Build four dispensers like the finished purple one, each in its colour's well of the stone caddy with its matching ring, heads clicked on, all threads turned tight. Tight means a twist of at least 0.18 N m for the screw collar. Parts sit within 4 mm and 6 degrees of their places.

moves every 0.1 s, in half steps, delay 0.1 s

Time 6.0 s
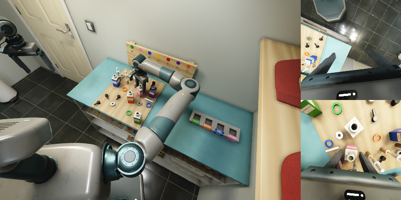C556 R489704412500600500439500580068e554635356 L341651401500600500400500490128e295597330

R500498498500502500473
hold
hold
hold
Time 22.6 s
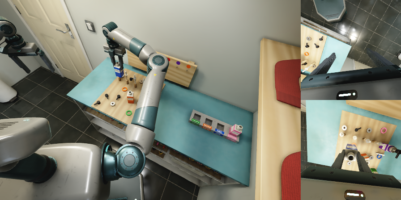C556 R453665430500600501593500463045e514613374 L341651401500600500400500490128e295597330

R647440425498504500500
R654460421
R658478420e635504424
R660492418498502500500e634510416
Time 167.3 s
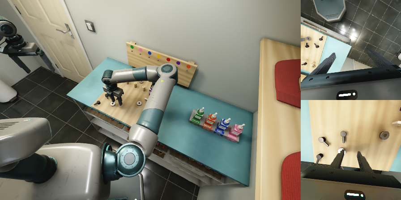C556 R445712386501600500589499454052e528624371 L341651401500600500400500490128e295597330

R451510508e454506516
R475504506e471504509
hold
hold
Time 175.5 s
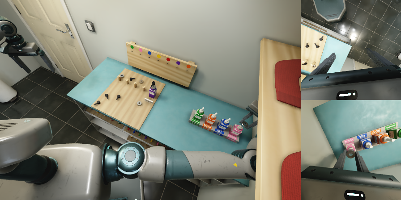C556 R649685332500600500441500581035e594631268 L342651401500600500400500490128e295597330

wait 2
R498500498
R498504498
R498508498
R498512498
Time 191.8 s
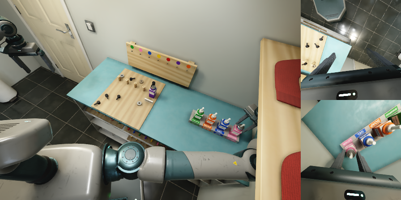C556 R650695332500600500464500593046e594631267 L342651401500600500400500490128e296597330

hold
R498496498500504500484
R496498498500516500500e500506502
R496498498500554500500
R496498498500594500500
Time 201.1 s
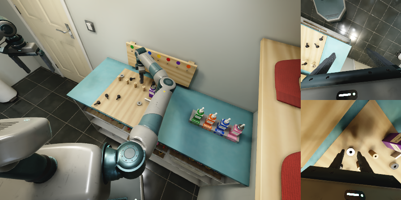C556 R490716447500600500515500401052e528649370 L341651401500600500400500490128e295596330

R500534498
R500524496
hold
hold
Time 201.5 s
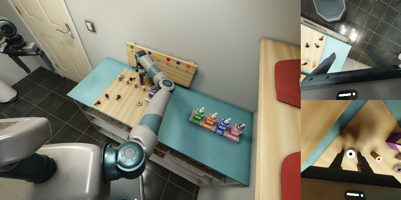C556 R490721447500600499515499401052e527651370 L341651401500600500400500490128e295596330

hold
hold
R500498498500500500478
hold
R500498498
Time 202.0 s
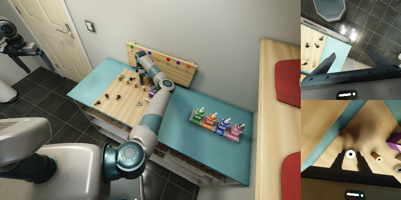C556 R490721447500600500515500401035e527652370 L341651401500600500400500490128e295596330

hold
R502484498502500500493
R502458496502498500504
R509422493500490500500
R518386484500478500500
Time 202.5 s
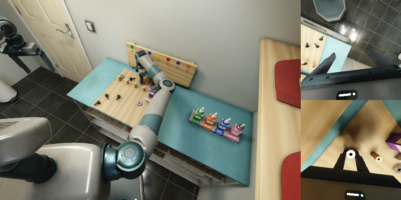C556 R490720447500600500515500401035e528651370 L341651401500600500400500490128e295596330

R537366469500458500500
R558360453500436500500
R582372437498416500500
R601390423498402500500
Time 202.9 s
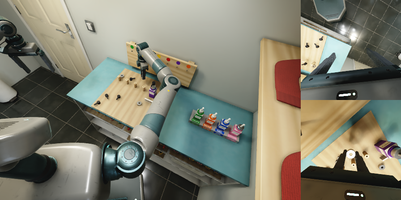C556 R495701444500600501534501406035e535642368 L341651401500600500400500490128e295596330

R616414412498394500500
R625436403498390500500
R630454399498388500500
R634468396498388500500
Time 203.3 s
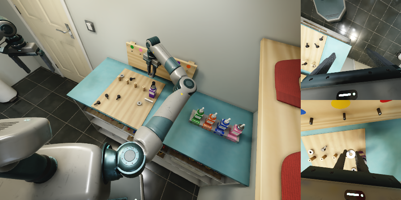C556 R512685431500600501579500439035e553635357 L341651401500600500400500490128e295596330

R634480396498388500500
R636488394498388500500
R636494394498388500500
R636494394498388500500
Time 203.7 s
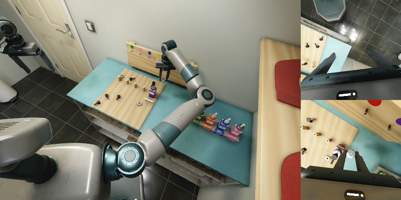C556 R534681415500600501600500497035e570634340 L341651401500600500400500490128e295596330

R636494394498388500500
R634494396498386500500
R634494396498386500500
R634494396500386500500
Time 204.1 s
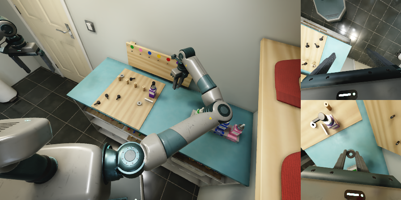C556 R559681396500600500578500562035e585634315 L342651401500600500400500490128e295597330

R634494396500388500500
R634494394500388500500
R634494396500388498500
R632494397500388498500
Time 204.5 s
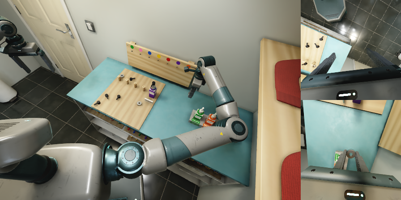C556 R578680382499600500535500594035e591633300 L342651401500600500400500490128e295597330

R630494399500390498500
R630492399500392498500e512496415
R630492399500396498500e509500421
R630494397500402498500
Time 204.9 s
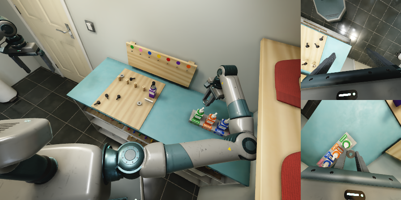C556 R599680366499600500474500597035e594632283 L342651401500600500400500490128e296597330

R628496399498414498500
R619498404498434498500
R602502419498454498500
R578514437500474498500
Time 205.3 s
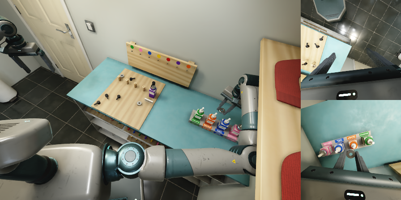C556 R620679350499600500432499573035e594632271 L342651401500600500400500490128e296597330

R552526458500486498500
R528532474
R511528489
hold
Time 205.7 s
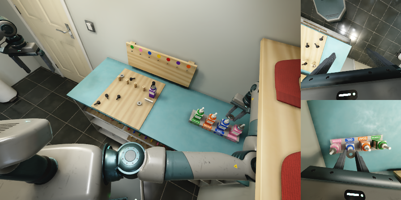C556 R631683342500600500424500565035e594631267 L342651401500600500400500490128e296597330

hold
hold
hold
hold
hold
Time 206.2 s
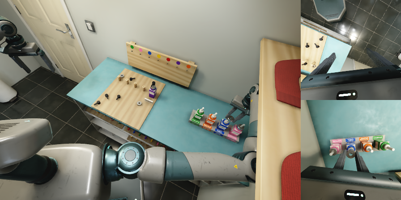C556 R631685342500600500424500565035e594631266 L342651401500600500400500490128e296597330

hold
R496496498
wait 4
R498498498
hold
hold
R496500498
R496504496
R494508495
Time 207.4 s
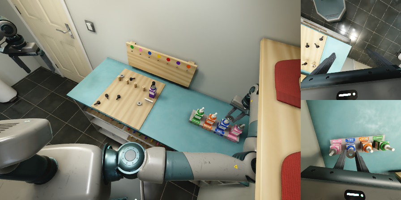C556 R631686342500600500424500565035e594631266 L342651401500600500400500490128e296597330

R496510496
R496510496
R498512498
R498512500498500502500
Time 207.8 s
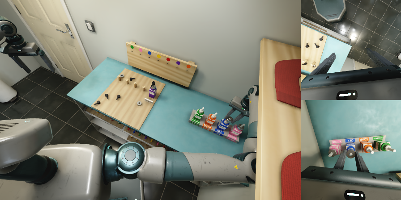C556 R631688341500600500424500565035e594631265 L342651401500600500400500490128e296597330

R498510500491500507500
R500510502487500513500
R500508502483500514500
R500508502483500514500
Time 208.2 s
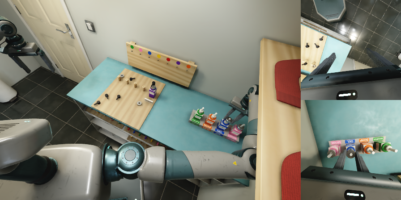C556 R631690342495600495424500565035e594631269 L342651401500600500400500490128e296597330

R500508500483500513500
R500508498
R498508496
R495504493
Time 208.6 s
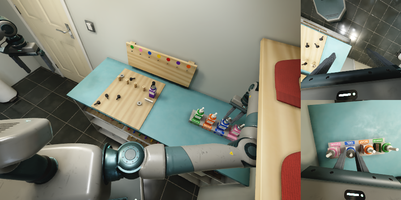C556 R631692342489598487424500565035e594632278 L342651401500600500400500490128e296597330

R493502491504500496500
R495500491513500489500
R497502494520500484500e504502438
R496502496522500484500
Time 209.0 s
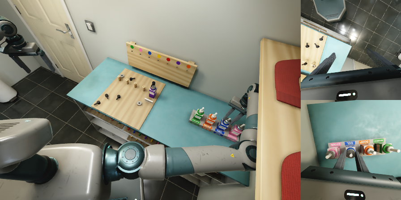C556 R631693341492599490424501565035e594632275 L342651401500600500400500490128e295597330

R496502498519500486500
R498504500
R500504502
hold
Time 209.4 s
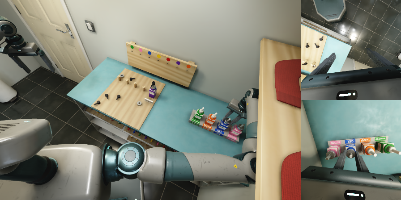C556 R631694341500600499424500565035e594632265 L342651400500600500400500490128e296597330

hold
hold
R498502500502546498500
R498502500502592498500
R498502498500630498500
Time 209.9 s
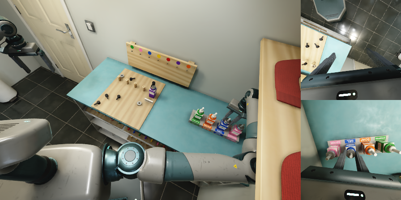C556 R631694341500600500432500573035e594632265 L342651401500600500400500490128e296597330

R500502498500644500500e500500502
R500502498500650500500
R500502498500650500500e500504502
R500502498500652500500
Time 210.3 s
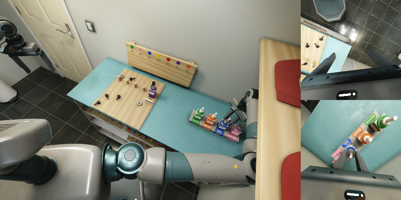C556 R631694341500600500492500600035e594632265 L342651401500600500400500490128e296597330

R500502498500652500500
R500502498500652500500e502506504
R500502498500652500500
R500502500500652500500
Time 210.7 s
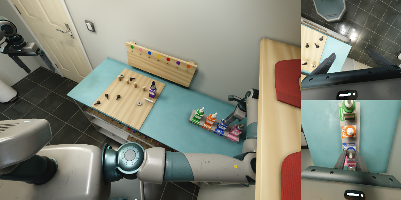C556 R631694342500600500569500573035e594632265 L342651401500600500400500490128e296597330

R500502498500652500500
R500502498500652500500e502504504
R500502498500652500500
R500502498500652500500
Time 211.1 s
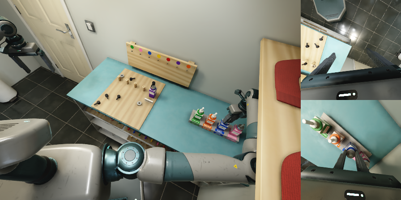C556 R631694342500600500600500498035e594632265 L342651401500600500400500490128e296597330

R500502498500652500500
R500502498500652500500e500498502
R500502498500652500500
R500502498500652500500e502506504
